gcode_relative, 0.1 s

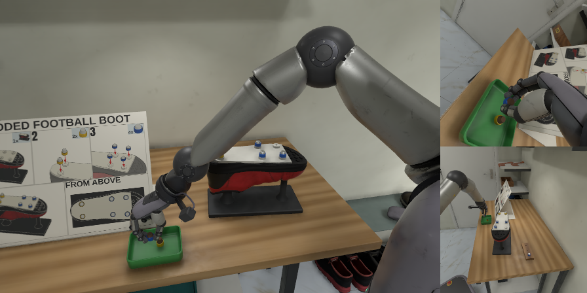R 517 115 63, 0 0 -100, 68 73 0, 10, tips 13 28 104, 20 49 105, 5 52 105, -8 36 46. Base. Camera 101 304 510, 64 -61 -47, -70 -72 0

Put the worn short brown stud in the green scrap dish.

G91 G1 X-0.2 Y0.1 Z-3.3 A0.0 B0.0 C0.0 S0.0
